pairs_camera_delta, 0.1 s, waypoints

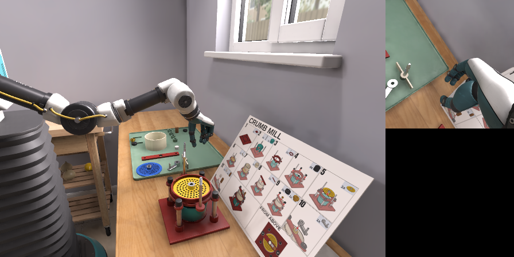R 23 52 800, -2 93 35, 70 -24 67, 31, tips 15 24 125, 23 69 125, 6 70 125, -10 40 66, -21 39 60. Base. Camera 490, 1 -93 -36

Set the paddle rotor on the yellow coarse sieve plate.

position x=-42 y=-17 z=+63 rotation rx=-0.2 ry=+4.7 rz=+1.6 grip=+1 thumb thumb_x=+0 thumb_y=-1 thumb_z=+0 index index_x=+0 index_y=+1 index_z=+0 middle middle_x=+0 middle_y=+0 middle_z=+0 little little_x=+0 little_y=+0 little_z=+0 | base forward=+0 left=+0 turn_left=+0.0
